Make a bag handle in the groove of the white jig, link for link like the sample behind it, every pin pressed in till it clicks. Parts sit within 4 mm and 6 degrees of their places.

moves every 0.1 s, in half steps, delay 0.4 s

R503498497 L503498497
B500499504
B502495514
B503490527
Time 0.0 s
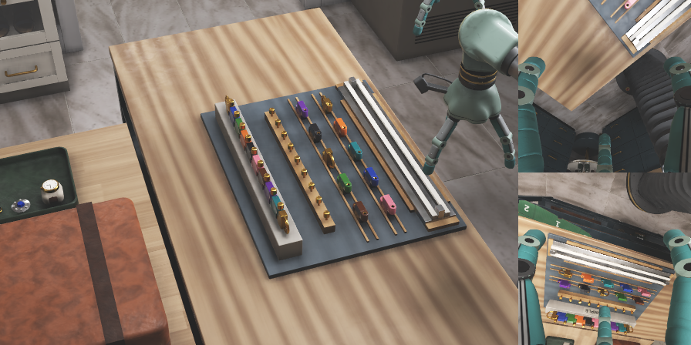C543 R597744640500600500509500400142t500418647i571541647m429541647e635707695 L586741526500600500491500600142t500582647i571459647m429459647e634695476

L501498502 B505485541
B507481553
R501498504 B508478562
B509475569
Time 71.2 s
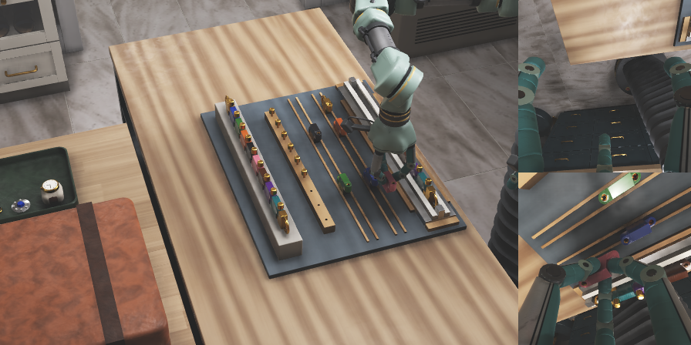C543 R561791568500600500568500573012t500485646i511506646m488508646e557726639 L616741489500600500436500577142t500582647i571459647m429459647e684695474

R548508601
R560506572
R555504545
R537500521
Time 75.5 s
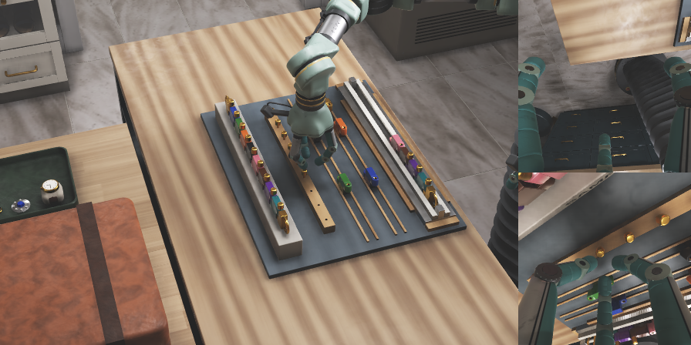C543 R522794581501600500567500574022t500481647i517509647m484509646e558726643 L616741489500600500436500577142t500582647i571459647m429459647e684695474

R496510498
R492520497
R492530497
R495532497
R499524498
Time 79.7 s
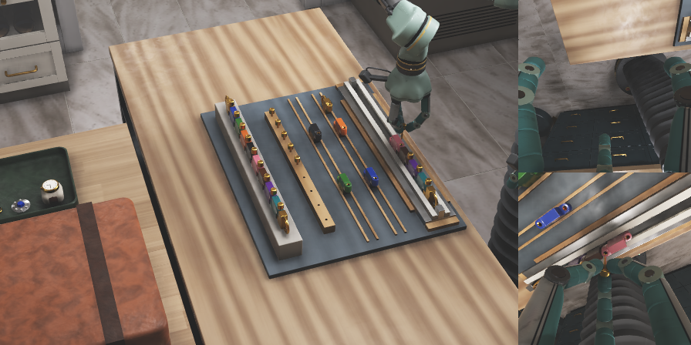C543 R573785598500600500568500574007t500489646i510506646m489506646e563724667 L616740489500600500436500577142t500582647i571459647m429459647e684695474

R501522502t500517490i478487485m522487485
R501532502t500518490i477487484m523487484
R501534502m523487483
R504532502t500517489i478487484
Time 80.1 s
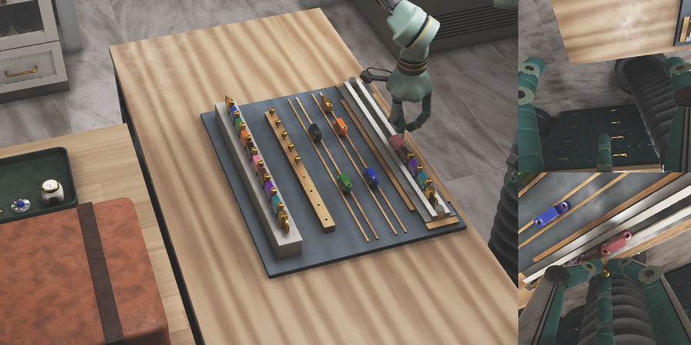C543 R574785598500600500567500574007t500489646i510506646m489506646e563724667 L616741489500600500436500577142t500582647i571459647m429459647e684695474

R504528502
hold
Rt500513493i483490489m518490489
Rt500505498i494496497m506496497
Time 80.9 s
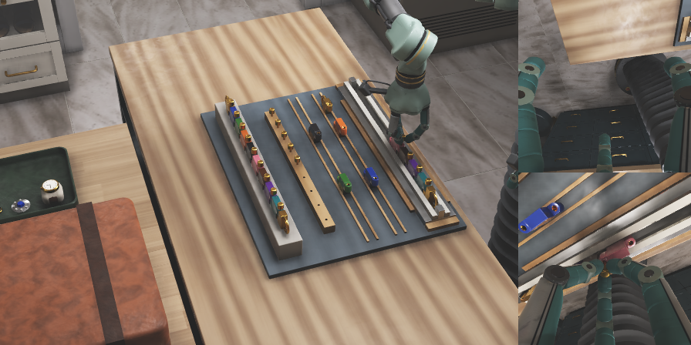C543 R574793598500600500567500574007t500490646i510506646m489506646e563728667 L616740489500600500436500577142t500582647i571459647m429459647e684695474

Rt500497500
Ri502501500m499501500
R503494500t500498500i502501500
R504476499
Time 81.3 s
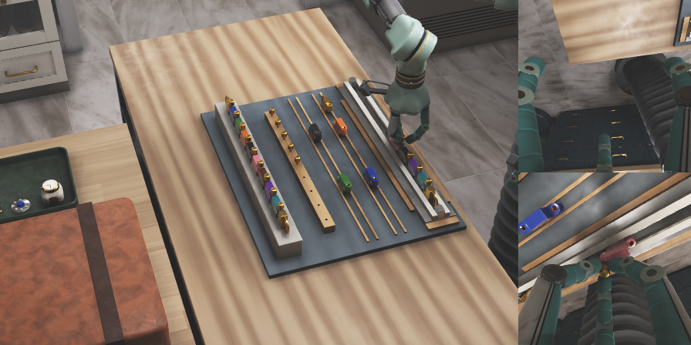C543 R574793598500600500567500574013t500486646i512507646m487508646e563728667 L616741489500600500436500577142t500582647i571459647m429459647e684695474

R504460499t500503500i497498500m503498500
R504462499m504497500
Rt500504500i496497500
Rt500504501i496497500m504497500
Rt500504501i496497500m504498500
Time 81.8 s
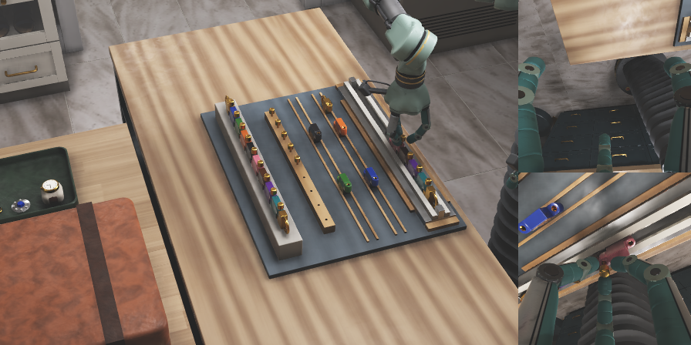C543 R574793598500600500567500574018t500483646i515509647m485509646e563727667 L616741489500600500436500577142t500582647i571459647m429459647e684695474

Rt500504500i495497500m504498500
Rt500506500i495497500m505498500
Rt500505500i495498500m505497500
R503500500t500503499i496498498m504498498
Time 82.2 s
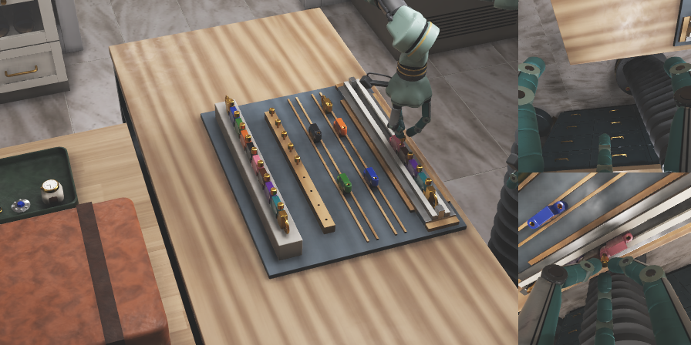C543 R574788598500600500567500574009t500488646i511506647m489506647e563725668 L616740489500600500436500577142t500582647i571459647m429459647e684695474

R503512500t500506497i493496496m507496496
R503528500i492495496m507496496
R503538500e498514494
R503542500t500508496i489494494m510494494e498514494
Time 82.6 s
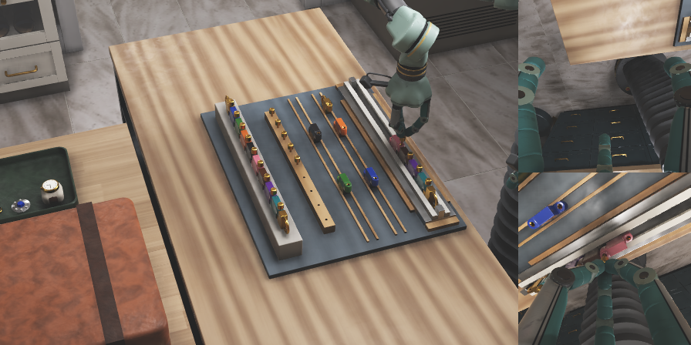C543 R574788598500600500567500574000t500492648i507504648m493504648e563725667 L616741489500600500436500577142t500582647i571459647m429459647e684695474

R501536502t500515491i481489487m519489487
Rt500521486i474485479m526485480
Rt500521487i474485480
hold
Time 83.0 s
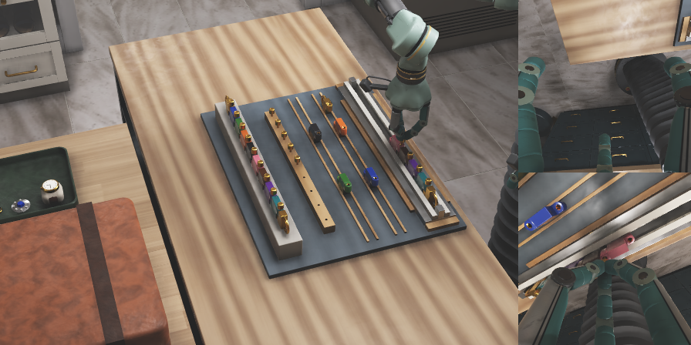C543 R574791598500600500568500574000t500493647i506503647m493504647e563727667 L616740489500600500436500577142t500582647i571459647m429459647e684695474

hold
R501476502
R494442505i474486480m525486481
R463444519t500512492i483491487m517491487
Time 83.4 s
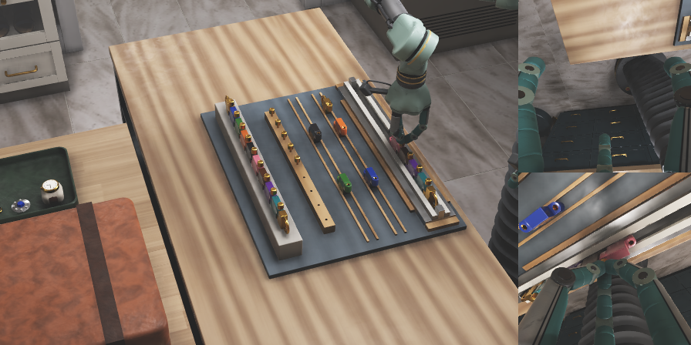C543 R574793598500600500568501574000t500494646i506503647m494503647e563727667 L617740489500600500436500577142t500582647i571459647m429459647e684695474

R429472537t500496498i500500496m500500496
R403508553t500485500i512507500m488507500
R389522559t500485501i513508501m487508501
R385528560
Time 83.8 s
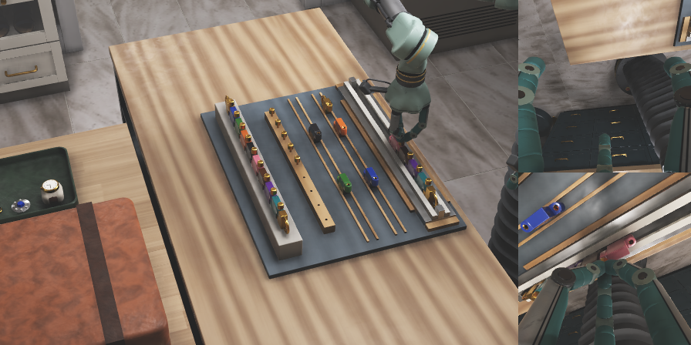C543 R573790598500600500567500574000t500494646i505503647m495503647e563726667 L616741489500600500436500577142t500582647i571459647m429459647e684695474

R385528557
R387528556i502501500m498501500
R394526552
R413520543
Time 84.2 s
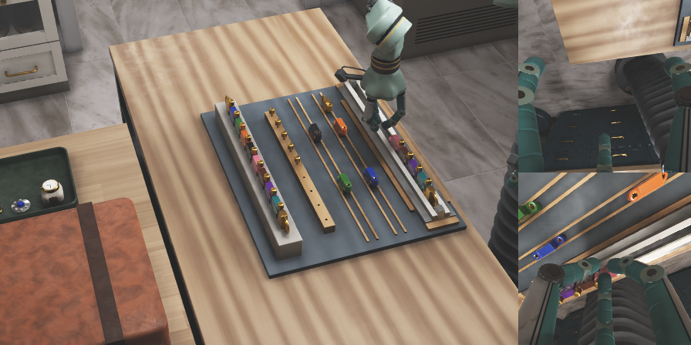C543 R559789605501600500567500574017t500482646i513508646m486508646e566724675 L616740489500600500436500577142t500582647i571459647m429459647e684695474

R437514534
R465506520
hold
hold
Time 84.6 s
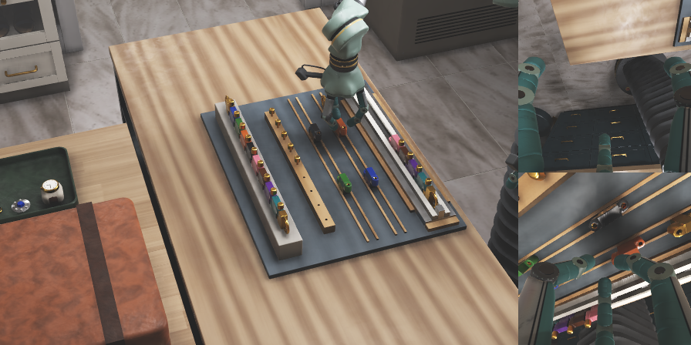C543 R539794615501600500567500574028t500478647i519511647m481511646e568726679 L616741489500600500436500577142t500582647i571459647m429459647e684695474

R502496499
hold
hold
R493508501
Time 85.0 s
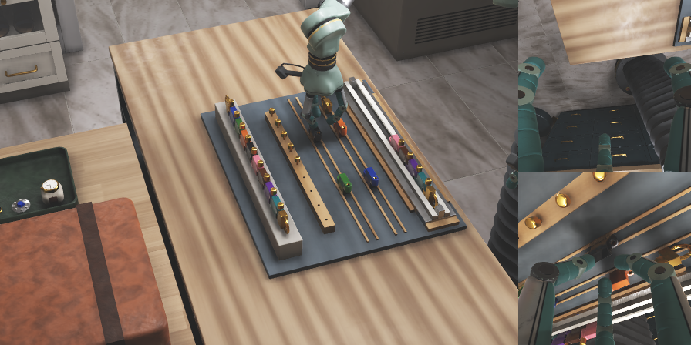C543 R530796619500600500567500574028t500478647i519511647m481511646e568727679 L616740489500600500436500577142t500582647i571459647m429459647e684695474

R485520505500502500500
R484530503
R490532504
R496524501500502500500
R501514502
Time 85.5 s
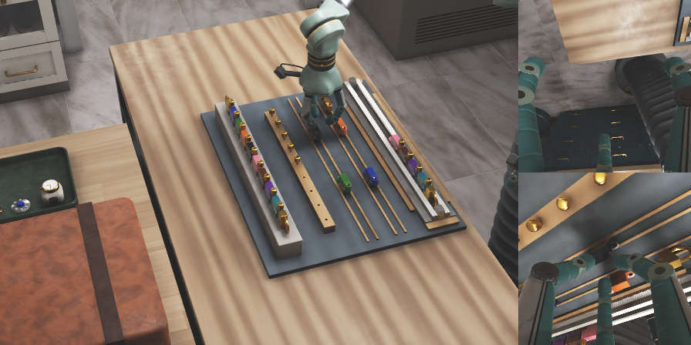C543 R529797619500600500567500574028t500478647i519511647m481511646e567727678 L616740489500600500436500577142t500582647i571459647m429459647e684695474

hold
hold
hold
Rt500505500i496498500m503498500
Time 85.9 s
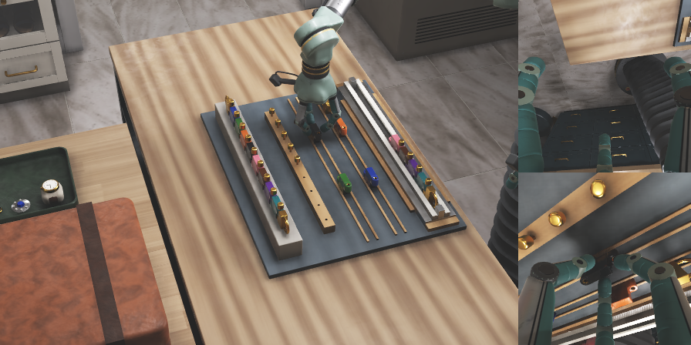C543 R527802620501600500568500573028t500478647i519511647m481511646e567729677 L616741489500600500436500577142t500582647i571459647m429459647e684695474

Rt500506500i495497500m504498500
Rt500506500m504498500
Rt500506500i495497500m504497500
Rt500506500i495497500m504497500
Rt500501500i495497500m500499500
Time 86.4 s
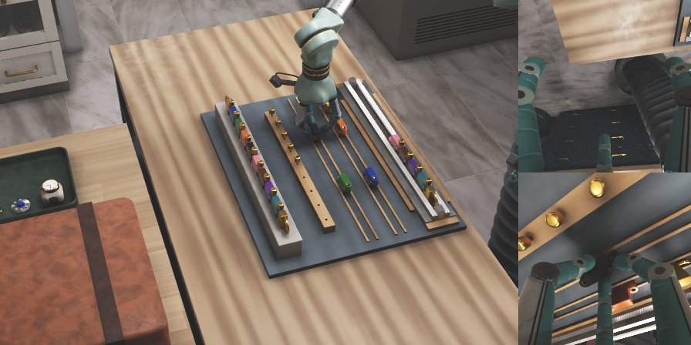C543 R527803620501600500569500573026t500479647i518511647m482511646e567729677 L616740489500600500436500577142t500582647i571459647m429459647e684695474

Rt500503498i496498498m504498498
Rt500507496i492495495m509495495
Rt500510495i490494493m512493494
Rt500508496i492495495m509494495
